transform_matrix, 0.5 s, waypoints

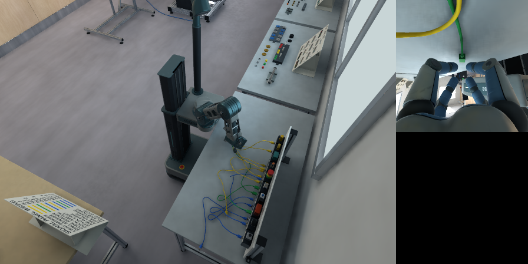R 288 -51 52, -38 65 -66, -84 4 53, 33, tips 0 -26 157, 26 0 157, 0 26 158, -26 0 157. Base. Camera 497 -1027 1385, -25 54 -81, 91 41 -1
matrix: -0.374 -0.844 -0.384 0.288 -0.760 0.042 0.649 -0.051 -0.531 0.535 -0.657 0.052; gripper: 0.033; thumb: 0.000 -0.026 0.157; index: 0.026 0.000 0.157; middle: 0.000 0.026 0.158; ring: -0.026 0.000 0.157
base: 0.000 0.000 0.000

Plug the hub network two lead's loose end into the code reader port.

matrix: -0.402 -0.823 -0.402 0.287 -0.714 0.007 0.700 -0.049 -0.574 0.568 -0.590 0.029; gripper: 0.026; thumb: 0.000 -0.021 0.157; index: 0.022 0.000 0.157; middle: 0.000 0.021 0.157; ring: -0.021 0.000 0.157
